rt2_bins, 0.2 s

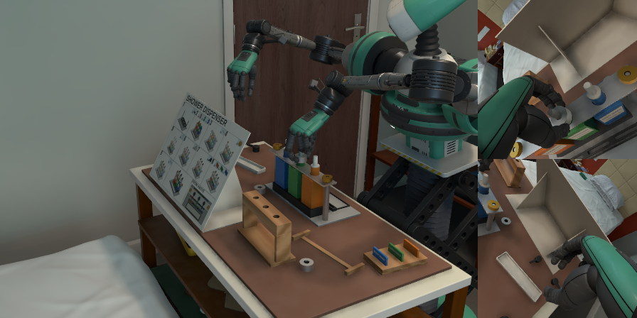R 420 -390 1055, 0 0 -100, 86 50 0, 37, tips 15 21 124, 24 73 125, 6 73 125, -10 40 67, -21 39 60. L 429 -43 976, 0 0 -100, -100 3 0, 24, tips 16 -28 124, 24 -66 126, 6 -67 125, -10 -41 58, -21 -41 52. Base. Camera 1271 1227 1627, -42 -82 -40, -89 46 -1

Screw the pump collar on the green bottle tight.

0 128 128 128 128 128 128 158 128 128 128 128 128 128 128 128 128 128 128 128 128 128 128 128 128 128 128 128 92 231 128 128 128 128 128 128 128 128 128 127 127 127 128 128 128 128 128 128
